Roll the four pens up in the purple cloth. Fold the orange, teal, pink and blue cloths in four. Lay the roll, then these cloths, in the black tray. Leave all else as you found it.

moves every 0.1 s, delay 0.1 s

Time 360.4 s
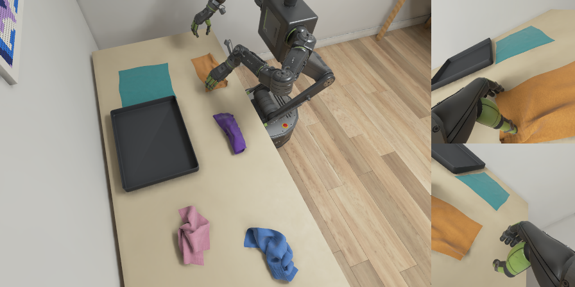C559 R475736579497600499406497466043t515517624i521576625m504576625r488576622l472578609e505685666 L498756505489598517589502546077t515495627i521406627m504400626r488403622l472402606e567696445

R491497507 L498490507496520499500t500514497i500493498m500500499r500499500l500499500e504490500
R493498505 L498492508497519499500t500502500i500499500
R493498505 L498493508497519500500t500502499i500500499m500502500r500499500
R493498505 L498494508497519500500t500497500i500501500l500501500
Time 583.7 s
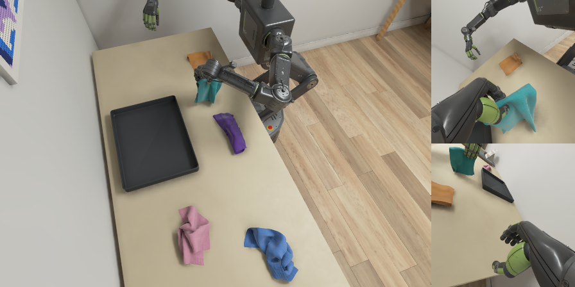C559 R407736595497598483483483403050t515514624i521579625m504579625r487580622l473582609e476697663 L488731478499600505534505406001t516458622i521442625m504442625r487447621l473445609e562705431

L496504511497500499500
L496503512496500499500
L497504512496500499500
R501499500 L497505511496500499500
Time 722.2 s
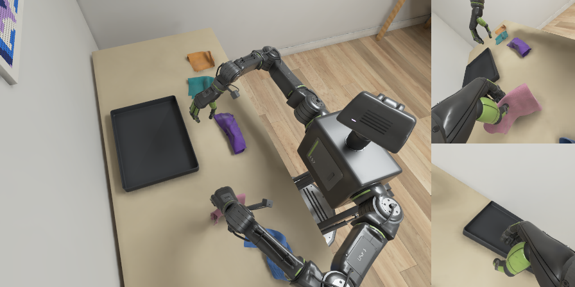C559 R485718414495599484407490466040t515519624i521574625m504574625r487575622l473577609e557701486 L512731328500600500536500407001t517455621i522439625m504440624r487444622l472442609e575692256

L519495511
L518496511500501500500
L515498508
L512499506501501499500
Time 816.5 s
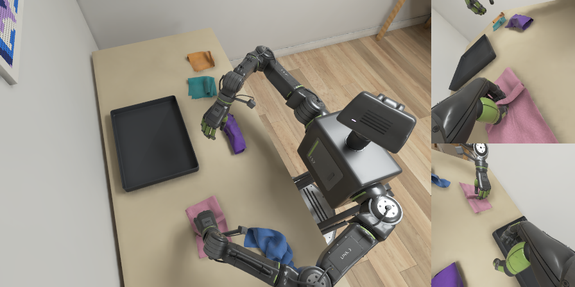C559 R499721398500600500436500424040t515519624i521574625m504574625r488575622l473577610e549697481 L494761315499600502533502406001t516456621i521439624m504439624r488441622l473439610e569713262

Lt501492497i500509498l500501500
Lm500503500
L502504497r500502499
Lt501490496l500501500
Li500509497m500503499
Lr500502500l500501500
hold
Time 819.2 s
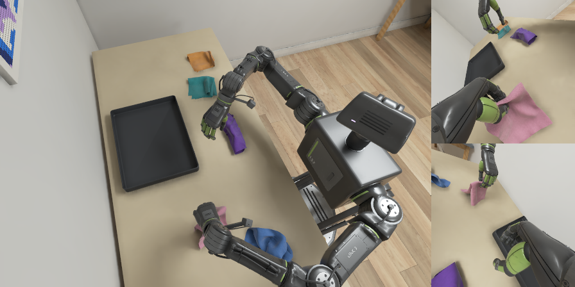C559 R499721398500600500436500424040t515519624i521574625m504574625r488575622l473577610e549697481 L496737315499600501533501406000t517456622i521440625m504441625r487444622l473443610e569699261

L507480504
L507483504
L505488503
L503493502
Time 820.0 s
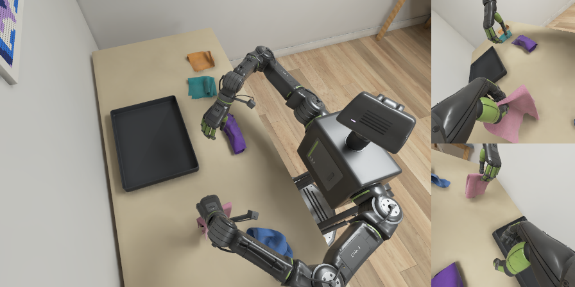C559 R499721398500600500436500424040t515519624i521574625m504574625r488575622l473577610e549697481 L499727318499600501533501406000t517456622i521440625m504441625r487444622l473443610e570695261

hold
hold
hold
hold
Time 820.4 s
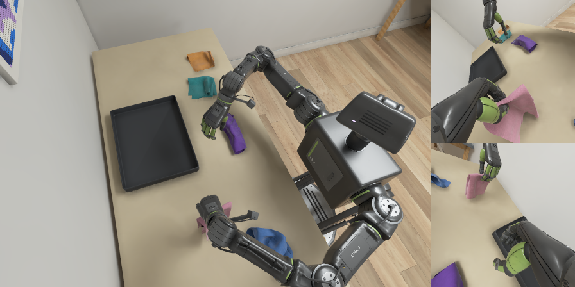C559 R499721398500600500436500423040t515519624i521574625m504574625r488575622l473577610e549697481 L499727317499600501533501406000t517456622i521440625m504441625r487444622l473443610e570695261

hold
hold
hold
hold
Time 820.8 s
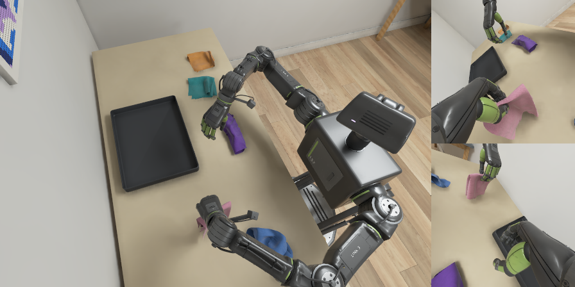C559 R499721398500600500436500424040t515519624i521574625m504574625r488575622l473577610e549697481 L499727317499600501533501406000t517456622i521440625m504441625r487444622l473443610e570695261

hold
hold
hold
hold
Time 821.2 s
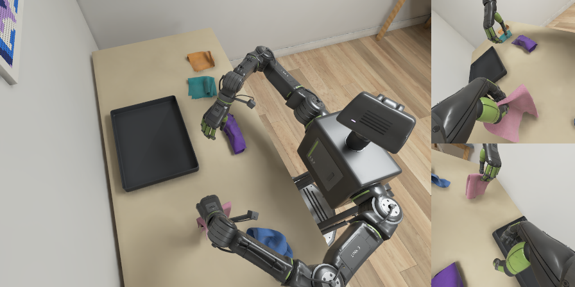C559 R499721398500600500436500424040t515519624i521574625m504574625r488575622l473577610e549697481 L499727317499600501533501406000t517456622i521440625m504441625r487444622l473443610e570695261

hold
hold
hold
hold
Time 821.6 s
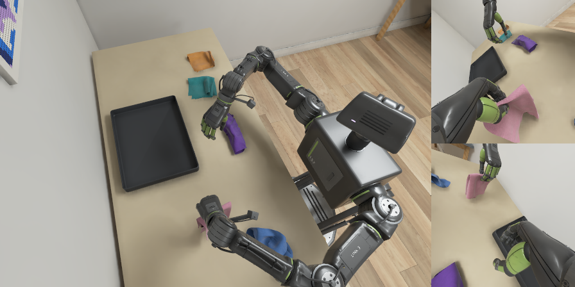C559 R499721398500600500436500424040t515519624i521574625m504574625r488575622l473577610e549697481 L499727317499600501533501406000t517456622i521440625m504441625r487444622l473443610e570695261

hold
hold
hold
hold
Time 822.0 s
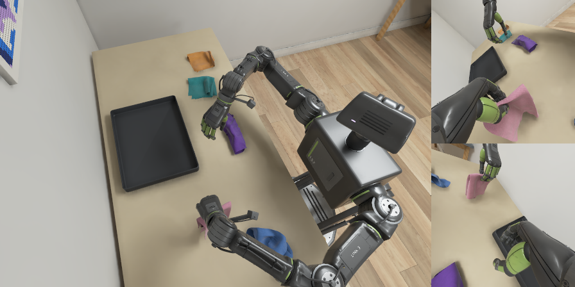C559 R499721398500600500436500424040t515519624i521574625m504574625r488575622l473577610e549697481 L499727317499600501533501406000t517456622i521440625m504441625r487444622l473443610e570695261

hold
hold
hold
hold
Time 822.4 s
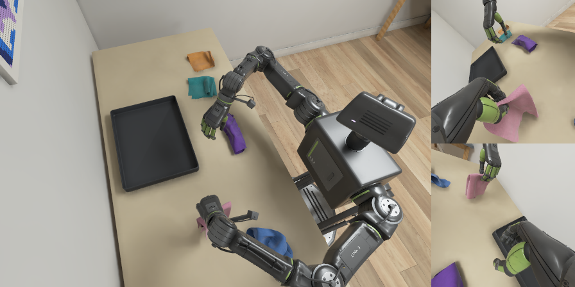C559 R499721398500600500436500424040t515519624i521574625m504574625r488575622l473577610e549697481 L499727317499600501533501406000t517456622i521440625m504441625r487444622l473443610e570695261

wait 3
L502498499500503500500
L504497499500507500500
L505496500500511500500
L506496500500514500500
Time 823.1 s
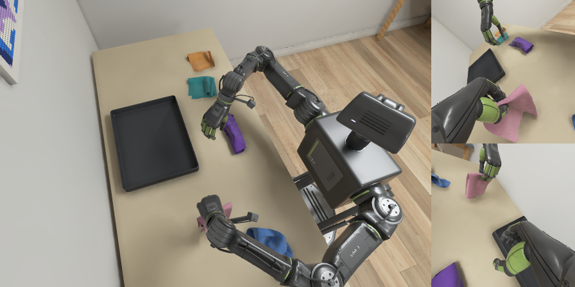C559 R499721398500600500436500424040t515519624i521574625m504574625r488575622l473577610e549697481 L499727317499600501526501404000t517456622i521440625m504441625r487444622l473443610e569695262

L507496500500515500500
L508496501499515500500e495496508
L509496502499515500500
L509497502499515500500
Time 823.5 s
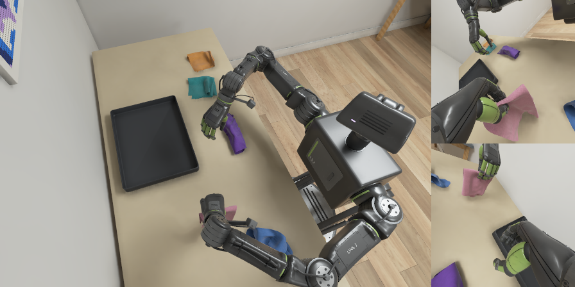C559 R499721398500600500436500424040t515519624i521574625m504574625r488575622l473577610e549697481 L502725318500600500501500400000t517456622i521440625m504441625r487444622l473443610e566695266

L509499502499515500500
L509499503499515500500
L510499504500515500500
L510499504500515500500
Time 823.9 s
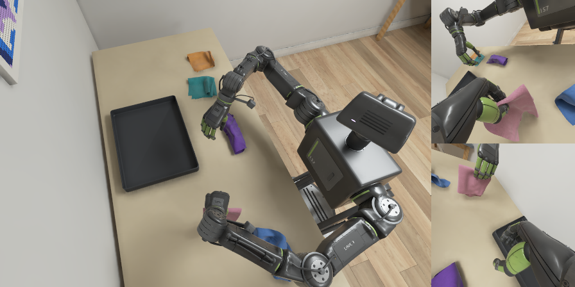C559 R499721398500600500436500424040t515519624i521574625m504574625r488575622l473577610e549697481 L505725319500600499481499402000t517456622i521440625m504441625r487444622l473443610e564695269

L510500504499515500500
L510500505498514500500
L513501507498513501500e498497504
L515502510498511501500
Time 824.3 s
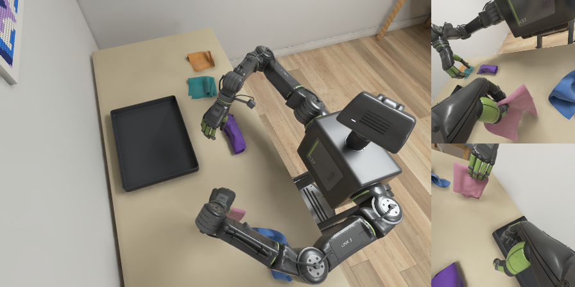C559 R499721398500600500436500424040t515519624i521574625m504574625r488575622l473577610e549697481 L510726322499600498458497409000t517456622i521440625m504441625r487444622l473443610e562695272

L514506512497506501500
L512509515497502501500
L510511516497500502500t500488495
L510510516497500502500
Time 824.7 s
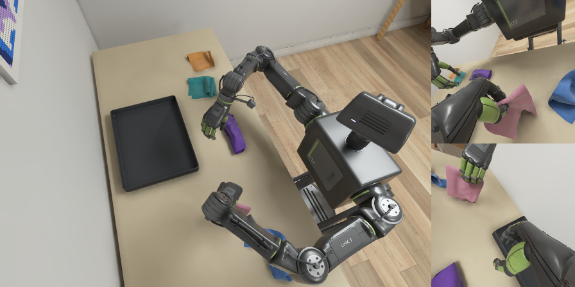C559 R499721398500600500436500424040t515519624i521574625m504574625r488575622l473577610e549697481 L515730328497600493453492412000t517456622i521440625m504441625r487444622l473443610e562696272

L511509517496500502500
L511508518496500503500
L511507519496500503500
L512505518496500502500e498494505
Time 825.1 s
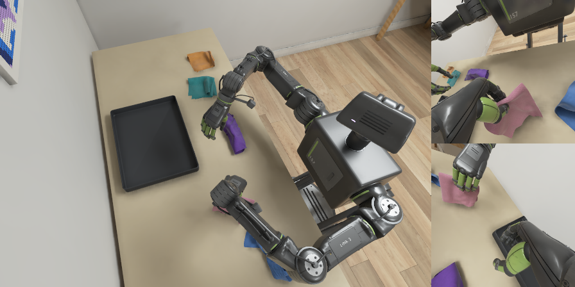C559 R499721398500600500436500424040t515519624i521574625m504574625r488575622l473577610e549697481 L519734335493599487453485413000t517456622i521440625m504441625r487444622l473443610e562696273

L512504518497500502500
L512503519497500502500
L512503519
L511504518498500501500
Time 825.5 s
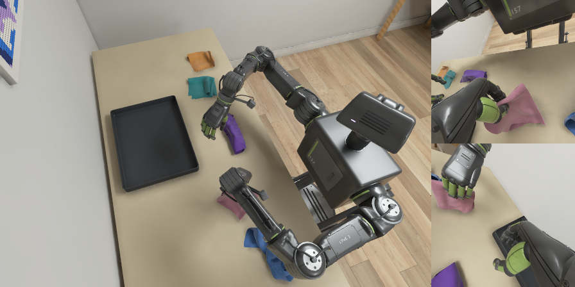C559 R499721398500600500436500423040t515519624i521574625m504574625r488575622l473577610e548697481 L524735342490598482454480414000t517456622i521440625m504441625r487444622l473443610e561695275

L512505518497500502500
L512506518496500502500
L511508518496500502500
L511508517496500502500
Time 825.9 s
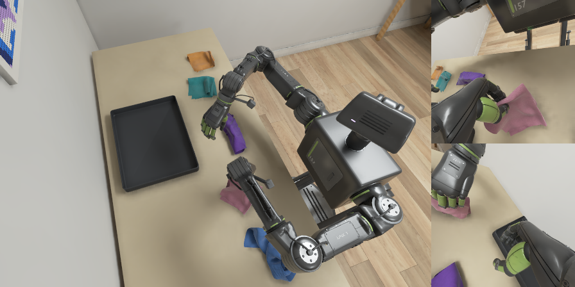C559 R499721398500600500436500424040t515519624i521574625m504574625r488575622l473577610e548697481 L528738350488597477454474415000t517456622i521440625m504441625r487444622l473443610e559694278

L509507513497500502500
L507505509498500502500
L504503504
L502500501
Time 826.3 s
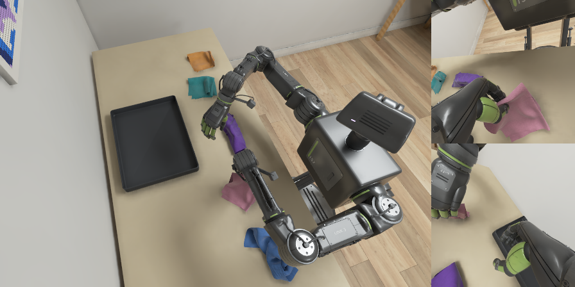C559 R499721398500600500436500424040t515519624i521574625m504574625r488575622l473577610e548697481 L531742355485595473455469416000t517456622i521440625m504441625r487444622l473443610e557693283

L501499499500500500500
hold
hold
L503502503499500501500
L505505506498500501500
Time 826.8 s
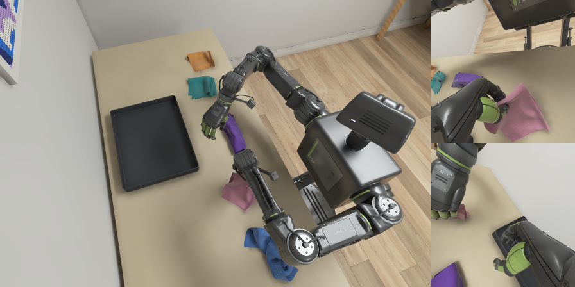C559 R499721398500600500436500423040t515519624i521574625m504574625r488575622l473577610e548697481 L531742355485595473455469416000t517456622i521440625m504441624r487444622l473443610e557694283

L507508510497500501500e496497511
L508511513496500502500e496495513
L509512515496500503500
L510513514496500502500
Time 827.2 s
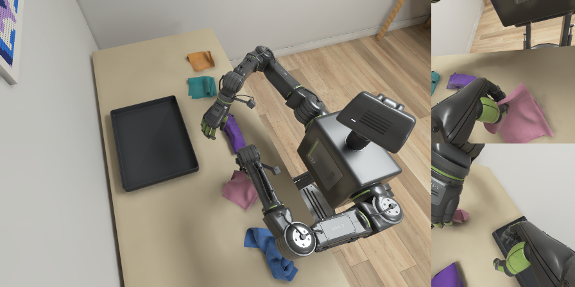C559 R499721398500600500436500424040t515519624i521574625m504574625r488575622l473577610e548697481 L534746360483593468456463418000t517456622i521440625m504441624r487444622l473443610e556692287

L509512513496500502500
L509512513496500502500
L509511513496500503500
L509511512496500502500e495507517
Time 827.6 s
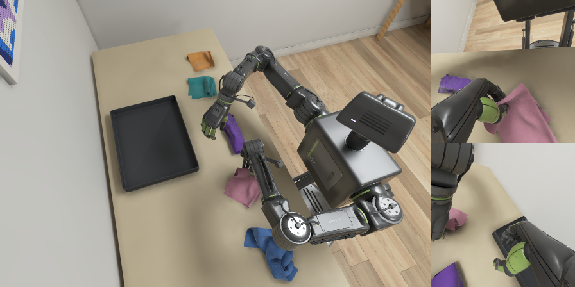C559 R499721398500600500436500424040t515519624i521574625m504574625r488575622l473577610e548697481 L538752366479590461458456421000t517456622i521440625m504441624r487444622l473443610e553692295

L509510512497500502500e495513515
L508510513497500502500e496510515
L508508512
L507505510498500501500
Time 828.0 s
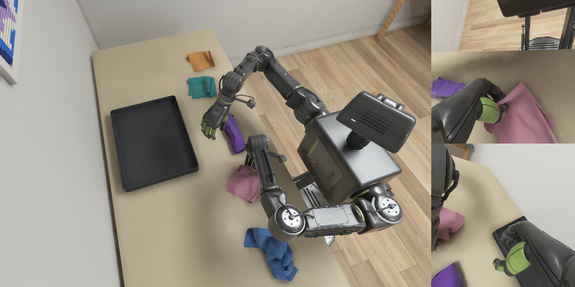C559 R499721398500600500436500424040t515519624i521574625m504574625r488575622l473577610e548696480 L541757372477587457459451423000t517456622i521440625m504441624r487444622l473443610e552696302

L507503509
L506502509e498508510
L505502507e498512508
L504501505e499509505
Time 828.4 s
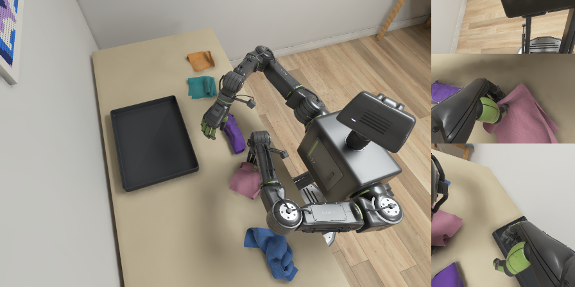C559 R499721398500600500436500424040t515519624i521574625m504574625r488575622l473577610e548696480 L543758375477587456459450424000t517456622i521440625m504441624r487444622l473443610e551698305

Re502499501 Le499505504
L502499500
hold
hold
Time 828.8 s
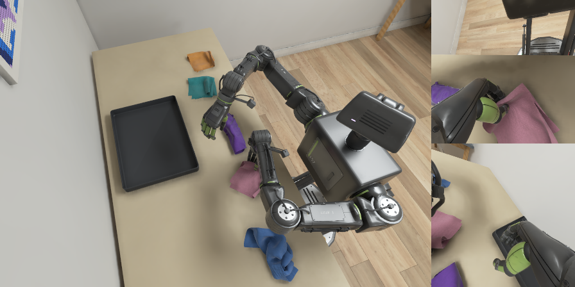C559 R499721398500600500436500423040t515519624i521574625m504574625r488575622l473577610e549696481 L544759376477587456459450424000t517456622i521440625m504441624r487444622l473443610e551700306

L501499500501500500500
L501499500503500499500t500489495
L501499500505500497500t500493497i500509497r500500499l500499500
L502499501507500496500t499505501i500502499m500499500r500496500l500495500
L502499501508500496500t498512502i500498500m500497501r500493500l500494500
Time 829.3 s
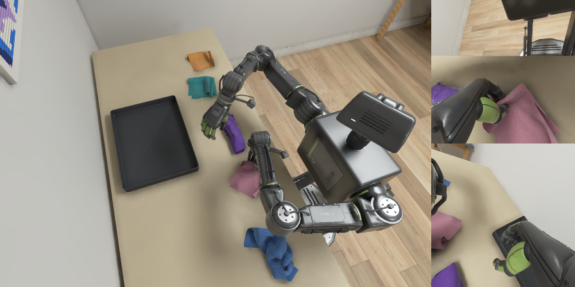C559 R499721398500600500436500424040t515519624i521574625m504574625r488575622l473577610e549696481 L544759377479590461458456421000t517456622i521440625m504441624r487444622l473443610e551703303

L502499501508500496500t498516503i500494501m500494501r500491500l501494500
L501499501508500497500t499514502i500493501m500494501l500493500
L502500502508500497500i500494500m500495500r500495500l500493500
L502500502508500496500t500505500i500495500m500495500r500495500l499493500
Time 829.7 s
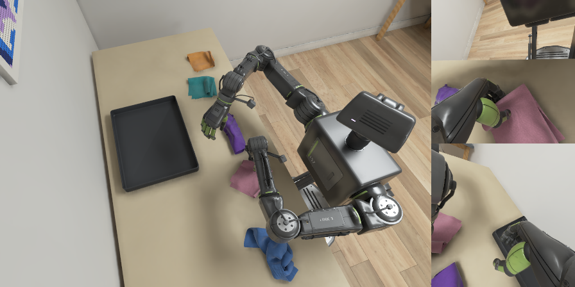C559 R499721398500600500436500424040t515519624i521574625m504574625r488575622l473577610e549696481 L544759378484594471455467417020t515470624i521436626m504436625r487435622l473436610e552706300

L502500501507500496500t500503500i500496500
L501500501507500496500t500506500i500494500m500494500r500494500l500494500
L502500502508500496500t500504500i500496500m500496500
L503498503507500496500t500507500i500494500m500493500r500493500l500493500e502506494
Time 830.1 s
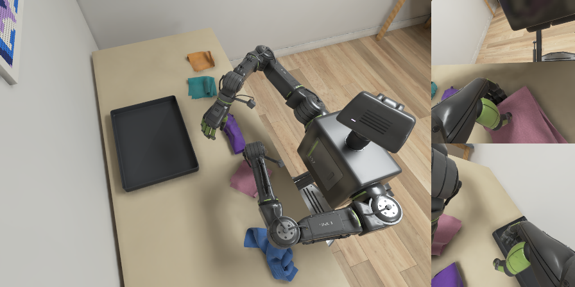C559 R499721398500600500436500424040t515519624i521574625m504574625r488575622l473577610e549696481 L545759379490598481454479414031t515476625i521430626m504430625r487430622l472428610e552711296

L503496504506500497500t500504500m500496500r500496500
L503493504505500498500t500505500i500495500m500495500r500495500l500495500e500495498
L503490504504500498500t500504500e499491500
L502486502503499499500e500493498
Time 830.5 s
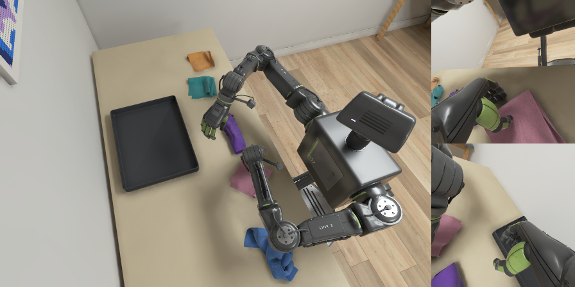C559 R499721398500600500436500424040t515519624i521574625m504574625r488575622l473577610e549696481 L546758382495599491453490412043t515482625i521424626m504424625r487424622l472421610e553713294

L501483500504498499500e501490494
L499478497504497499500e501480492
L497475495503495499500e502481491
L495473494503494499500e502486493
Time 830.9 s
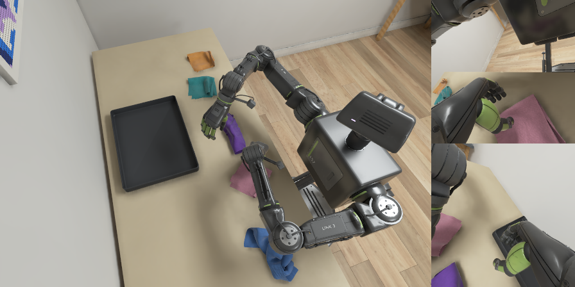C559 R499721398500600500436500424040t515519624i521574625m504574625r488575622l473577610e549696481 L546751382497600496455495411048t515485625i521422626m504422626r487422622l473420610e553707291

L495474493503493498500
L496480494502494499500
L498486496501496499500
L499491498
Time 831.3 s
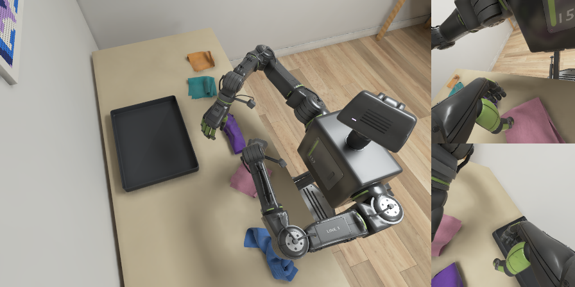C559 R499721398500600500436500424040t515519624i521574625m504574625r488575622l473577610e549695481 L544740380500600500464500407048t515485625i521422626m504422626r487422622l473420610e555702287

hold
hold
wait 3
L501500499
hold
